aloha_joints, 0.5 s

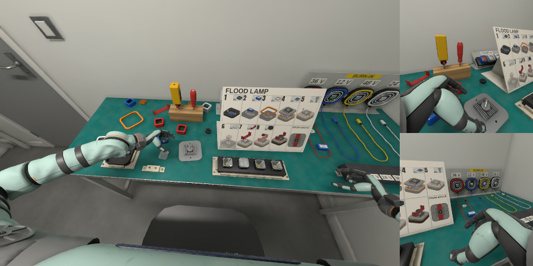R joints -34 37 35 121 84 -52 50, 304 -474 116, 45 53 -72, 76 -65 0, 34, tips 13 8 104, 13 71 106, 6 37 62. L joints 23 68 -42 123 59 -31 77, 409 156 107, -6 -71 -70, -100 8 1, 43, tips 12 -1 104, 12 -77 105, 5 -36 62. Torso joints 278. Base. Camera 114 5 597, 59 5 -80, 7 -100 -1
[0.393, 1.191, -0.739, 2.142, 1.032, -0.534, 1.350, 0.53, 0.012, -0.001, 0.104, 0.012, -0.077, 0.105, 0.005, -0.036, 0.062, -0.601, 0.646, 0.604, 2.116, 1.462, -0.915, 0.867, 0.42, 0.013, 0.008, 0.104, 0.013, 0.071, 0.106, 0.006, 0.037, 0.062, 0.278, 0.000, 0.000, 0.000]

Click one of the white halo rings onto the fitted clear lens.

[0.462, 1.477, -0.853, 1.955, 1.825, -0.250, 0.554, 0.53, 0.012, -0.002, 0.104, 0.012, -0.077, 0.105, 0.005, -0.037, 0.062, -0.601, 0.645, 0.603, 2.116, 1.460, -0.915, 0.866, 0.43, 0.013, 0.008, 0.104, 0.013, 0.071, 0.106, 0.006, 0.037, 0.062, 0.278, 0.000, 0.000, 0.000]
